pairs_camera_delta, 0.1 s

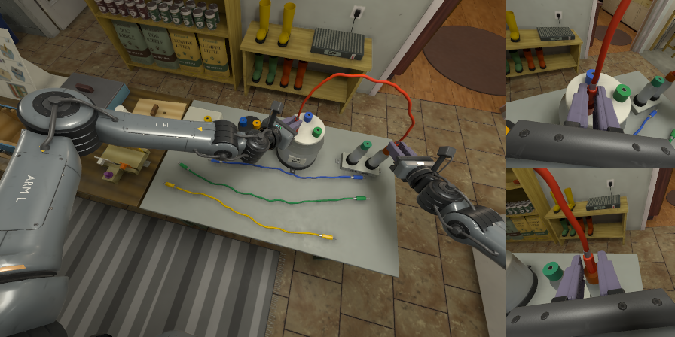R 466 -69 649, 2 -69 73, 100 2 -1, 23. L 133 -147 636, 65 -44 62, 72 63 -30, 14. Base. Camera 735, 0 -42 -91

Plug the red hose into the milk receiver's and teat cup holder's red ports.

R: position x=+0 y=+0 z=+0 rotation rx=+0.1 ry=+0.1 rz=+0.0 grip=+10 | L: position x=+0 y=+0 z=+0 grip=+20 | base forward=+0 left=+0 turn_left=+0.0
